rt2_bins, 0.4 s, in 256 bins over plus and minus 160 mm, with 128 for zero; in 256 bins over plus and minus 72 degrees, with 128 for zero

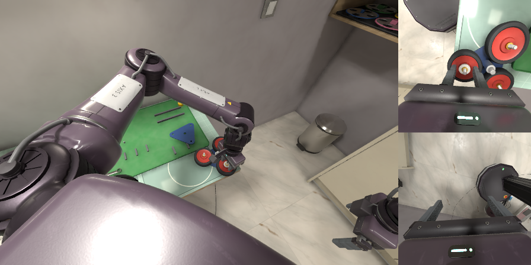R 365 -292 972, 0 1 -100, -97 25 0, 110. L 428 77 847, 0 0 -100, 50 87 0, 40. Base. Head 30 54. Camera 119 35 1475, 51 30 -81, 50 -87 0

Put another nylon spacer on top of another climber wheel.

0 128 128 128 128 128 128 0 121 155 171 128 128 128 154 128 128 128 128 128
